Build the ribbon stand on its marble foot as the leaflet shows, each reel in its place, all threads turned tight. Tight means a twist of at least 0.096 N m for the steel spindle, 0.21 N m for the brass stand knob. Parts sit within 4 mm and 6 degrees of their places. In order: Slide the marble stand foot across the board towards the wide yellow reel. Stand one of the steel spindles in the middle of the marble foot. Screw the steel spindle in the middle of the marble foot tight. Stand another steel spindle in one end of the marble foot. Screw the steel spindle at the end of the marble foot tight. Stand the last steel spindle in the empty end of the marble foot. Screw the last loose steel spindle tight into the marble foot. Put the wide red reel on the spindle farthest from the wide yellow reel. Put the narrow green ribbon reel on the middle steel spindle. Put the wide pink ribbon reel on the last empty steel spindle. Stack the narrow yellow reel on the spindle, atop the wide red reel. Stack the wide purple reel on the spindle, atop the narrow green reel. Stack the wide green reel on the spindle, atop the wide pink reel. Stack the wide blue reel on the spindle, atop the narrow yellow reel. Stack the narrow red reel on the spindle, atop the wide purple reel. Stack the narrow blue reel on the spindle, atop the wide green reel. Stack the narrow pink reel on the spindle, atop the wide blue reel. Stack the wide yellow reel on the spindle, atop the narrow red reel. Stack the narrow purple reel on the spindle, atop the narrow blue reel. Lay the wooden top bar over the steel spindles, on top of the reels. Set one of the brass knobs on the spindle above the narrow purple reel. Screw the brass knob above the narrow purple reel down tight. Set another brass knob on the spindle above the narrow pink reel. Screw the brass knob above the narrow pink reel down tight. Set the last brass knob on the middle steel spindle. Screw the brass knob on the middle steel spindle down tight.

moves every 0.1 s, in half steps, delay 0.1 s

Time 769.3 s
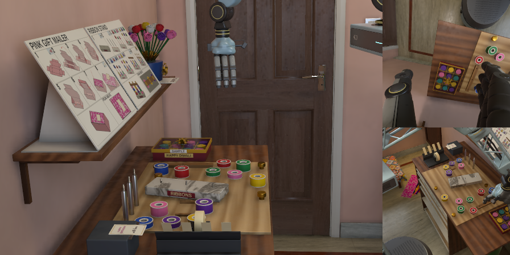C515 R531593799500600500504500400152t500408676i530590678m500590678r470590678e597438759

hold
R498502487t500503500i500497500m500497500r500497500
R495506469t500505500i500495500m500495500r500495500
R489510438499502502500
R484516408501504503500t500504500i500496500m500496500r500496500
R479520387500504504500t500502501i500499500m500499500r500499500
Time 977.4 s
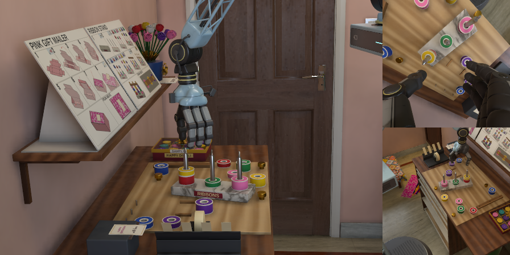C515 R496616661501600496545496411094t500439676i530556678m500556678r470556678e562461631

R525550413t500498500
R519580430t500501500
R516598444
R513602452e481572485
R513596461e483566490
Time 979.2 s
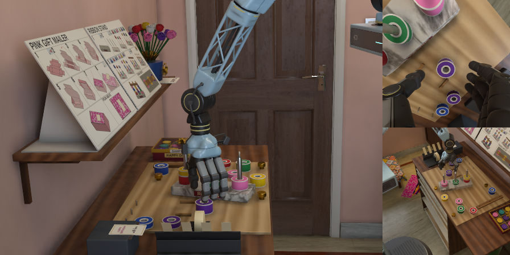C515 R503650636502600497546497411100t500437676i530560678m500560678r470560678e562485615

R500516500t500504500i500497500m500497500r500497500
R500532500t500508500i500493500m500493500r500493500
R503542499t500511500i500490500m500490500r500490500
R503538499t500510500i500489500m500489500r500489500
R503530499t500507500i500489500m500489500r500489500
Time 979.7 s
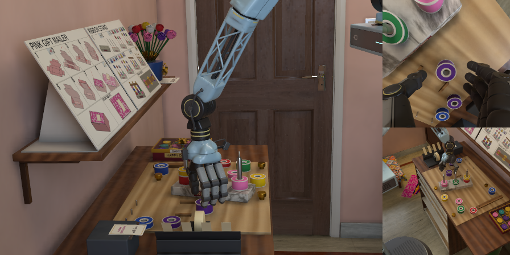C515 R503656636502600497546497411088t500443676i530554678m500554678r470554678e561489615

R500524500t500505500i500489500m500489500r500489500
R500516500t500507500i500489500m500488500r500489500
R500508500t500510500i500488500m500488500r500488500
Rt500511500i500495500m500495500r500495500
R500500500t500512500i500495500m500496500r500495500
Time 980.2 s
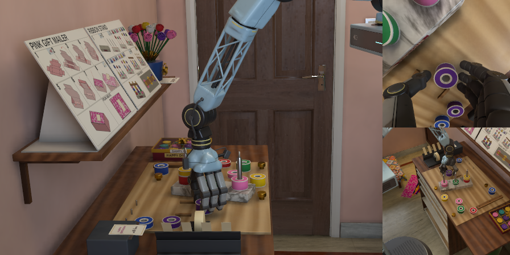C515 R504661636502600497546497411060t500454676i530538678m500537678r470538678e560494616

Rt500503499i500497499m500497499r500497499
R500496500t500507498i500494499m500493499r500495499
R500480500t500511496i500493498m500489497r500493498e502482501
R501462503t500513497i500494499m500489498r500494499e506462501
R504440516500502500500t500513497i500494499m500486497r500493499e509442505
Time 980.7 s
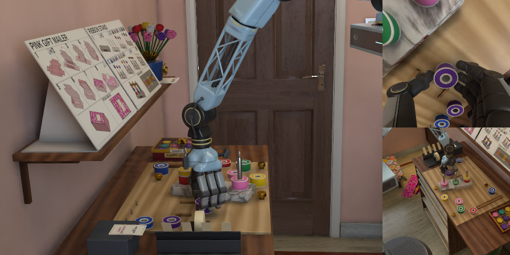C515 R503660635502600497546497411051t500461675i530530677m500536678r470530677e560493616

R509424533500504500500t500512498m500485497e510428510
R512408548500508500500t500510499m500486498e511418518
R515400559501510498500t500508499i500499500m500487498r500500501e515410522
R516398565501510498500t500506499i500501501m500488498r500501501
R517400567501510498500t500504499i500502501m500489498r500502501
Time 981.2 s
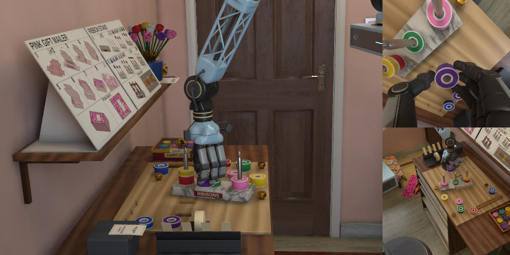C515 R506639645501600497541497409051t500463675i530524676m500537679r470524676e563473620

R518406570501512498500t500502500i500503501r500503500
R518418573501512498500t500501500m500490499
R520448574501512498500i500502500m500491498r500503500
R518478570499512497500
R512504551501508498500t500505499m500491498r500500501
